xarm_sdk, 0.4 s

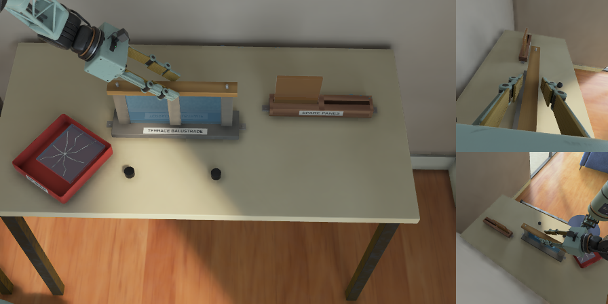R 763 -363 206, 1 -76 -65, -100 -1 1, 54. Camera -313 -532 1614, 52 0 -85, 2 -100 1
arm.set_servo_cartesian([762.8, -363.0, 205.5, 179.5, -49.6, -88.9])
arm.set_gripper_position(259)

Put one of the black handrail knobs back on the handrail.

arm.set_servo_cartesian([738.3, -347.2, 259.8, 177.6, -45.1, -85.9])
arm.set_gripper_position(274)
